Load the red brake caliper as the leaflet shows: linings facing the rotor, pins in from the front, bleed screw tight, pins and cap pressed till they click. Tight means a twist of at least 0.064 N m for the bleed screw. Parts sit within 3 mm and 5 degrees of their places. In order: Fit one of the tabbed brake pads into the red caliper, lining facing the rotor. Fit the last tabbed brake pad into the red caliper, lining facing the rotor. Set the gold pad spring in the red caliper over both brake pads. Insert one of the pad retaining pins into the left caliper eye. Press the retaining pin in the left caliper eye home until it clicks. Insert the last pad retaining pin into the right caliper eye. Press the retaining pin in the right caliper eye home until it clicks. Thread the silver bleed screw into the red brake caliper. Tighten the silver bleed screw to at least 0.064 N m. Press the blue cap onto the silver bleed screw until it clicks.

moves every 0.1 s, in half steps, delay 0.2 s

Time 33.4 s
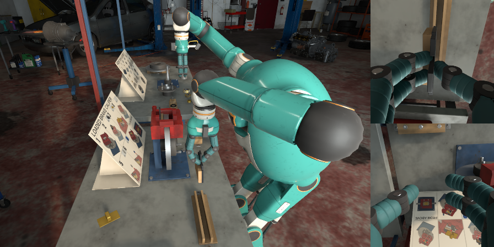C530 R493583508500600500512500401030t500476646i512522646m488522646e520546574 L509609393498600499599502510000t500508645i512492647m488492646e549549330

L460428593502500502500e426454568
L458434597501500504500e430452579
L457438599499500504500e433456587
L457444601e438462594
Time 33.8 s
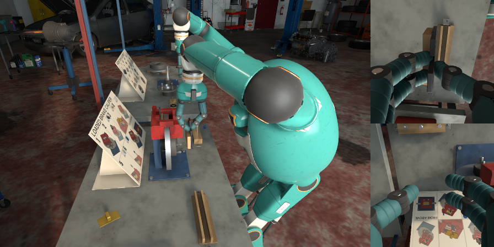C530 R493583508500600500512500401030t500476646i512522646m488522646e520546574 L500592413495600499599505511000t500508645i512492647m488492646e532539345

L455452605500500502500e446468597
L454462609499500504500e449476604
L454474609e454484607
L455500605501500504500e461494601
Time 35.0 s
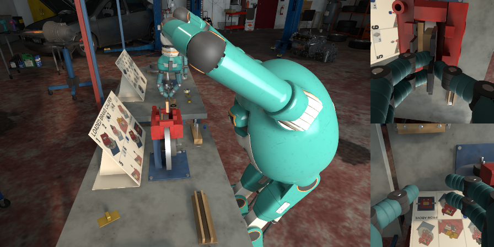C530 R493583508500600500512500401030t500476646i512522646m488522646e520546574 L482589457492600498599508511000t500508645i512492647m488492646e512534387

L504508501502500500500
L506518501502502498500
L506524501502502498500
L508524501
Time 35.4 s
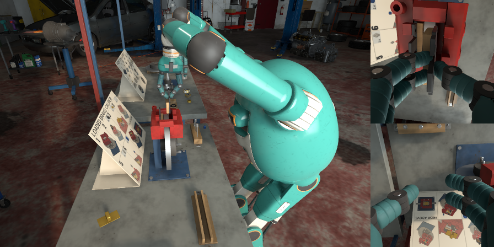C530 R493583508500600500512500401030t500476646i512522646m488522646e520546574 L483591457492600499599508510000t500508645i512492647m488492646e511535387

L510522501
L510520501
L508522501
L504524501
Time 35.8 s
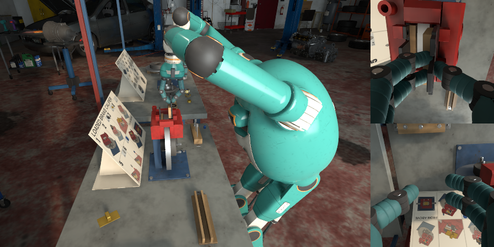C530 R493583508500600500512500401030t500476646i512522646m488522646e520546574 L485596457492600499599508510000t500508645i512492647m488492646e510537386

L500528500
L500532500
L500534500t500478487i500521489m500519490
L498534500
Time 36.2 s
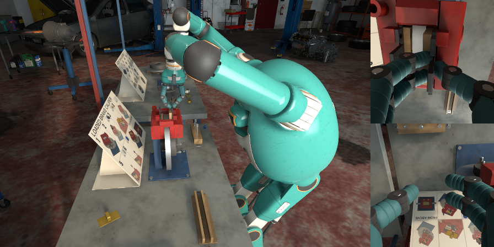C530 R493583508500600500512500401030t500476646i512522646m488522646e520546574 L485603457492600500599508510000t500508645i512492647m488492646e509540385

L498528500
L500520500
L500510500
hold
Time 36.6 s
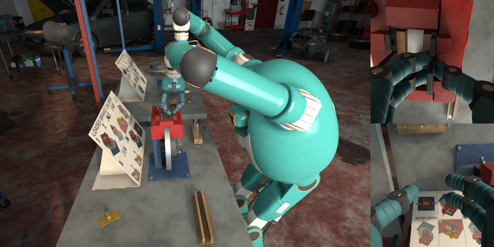C530 R493583508500600500512500401030t500476646i512522646m488522646e520546574 L485609457493600499599507510000t500508645i512492647m488492646e507543385

hold
L500500500t500488495i500511496m500510496
Lt500500499i500501500m500501500
Lt500502500i500499500m500499500
Lt500503500i500497500m500497500
Lt500503499i500496499m500496499
Lt500505500i500494500m500495500
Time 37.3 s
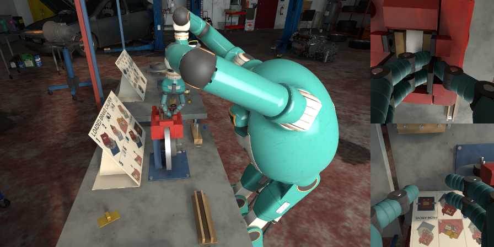C530 R493583508500600500512500401030t500476646i512522646m488522646e520546574 L485610457493600500599507510003t500510645i512491647m488490647e507543385

hold
Li500497500
L500488500t500505500i500496499m500496500e506488503
L500466500
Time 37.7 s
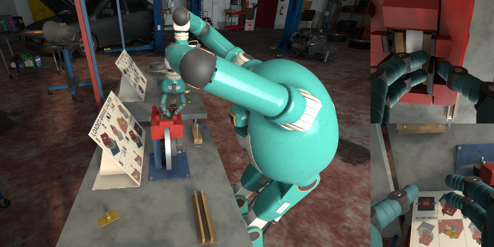C530 R493583508500600500512500401030t500476646i512522646m488522646e520546574 L485610457493600500599507510012t500515645i512485647m488486646e507543385

L498446498t500508500i500492500m500492500
L495436491500498500500i500494500
L479442467500496500500
L451458432500494498500i500498500
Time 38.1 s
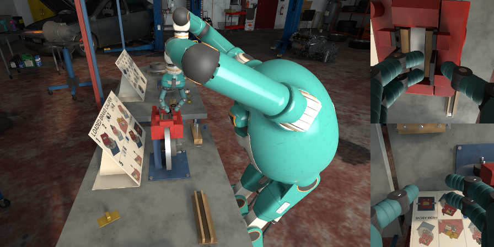C530 R493583508500600500512500401030t500476646i512522646m488522646e520546574 L485601457492600500599508510023t500521645i512480646m488481646e510539385

L435480406500490498500e511506449
L428500397500488498500e512512447
L428512397500486498500
L430526399498486498500
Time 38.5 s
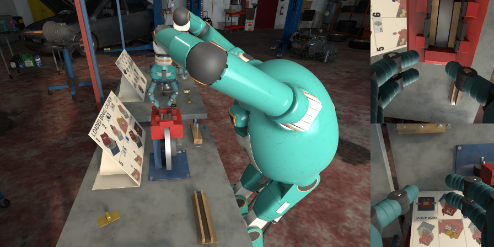C530 R493583508500600500512500401030t500476646i512522646m488522646e520546574 L473594441493600500598507516029t500524645i512477646m488477646e512539374

L431534401498486500500
L431544403500484498500
L433552405500482498500
L438562410500484498500
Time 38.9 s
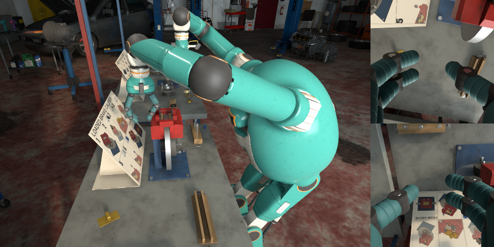C530 R493583508500600500512500401030t500476646i512522646m488522646e520546574 L457600420495600499596505527029t500524645i512477646m488477646e512547366

L441572417500484500500
L444582423500484500500
L449590430500484500500e484548502
L455600437500484498500e482552510
